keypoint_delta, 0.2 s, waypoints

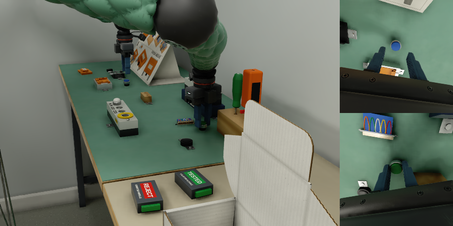R 104 472 1223, 0 100 -1, 83 0 56, 27. L -189 426 1734, 0 100 0, 33 0 -95, 48. Base. Camera 498, 0 34 94, 100 0 0

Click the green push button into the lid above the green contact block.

R499494500522501516478501486 L500500500 B500500500
